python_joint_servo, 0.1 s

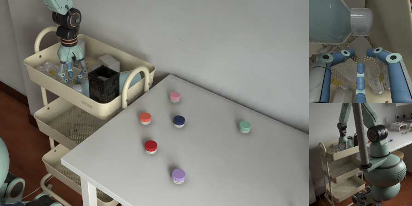R joints 1 28 114 0 28 -117, 414 -5 18, -1 0 -100, -43 90 0, 30, tips 0 -23 146, 20 11 146, -20 12 146. Torso joints 195. Base. Camera -433 -831 821, 69 37 -62, 52 -85 6
arm.servo_j([0.012, 0.487, 1.997, 0.007, 0.482, -2.034])
arm.gripper.move(0.030)
arm.move_thumb(0.000, -0.023, 0.146)
arm.move_index(0.020, 0.011, 0.146)
arm.move_middle(-0.020, 0.012, 0.146)
torso.move(0.195)
base.move(0.000, 0.000, 0.000)

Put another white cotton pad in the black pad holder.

arm.servo_j([0.009, 0.530, 1.994, 0.006, 0.441, -2.030])
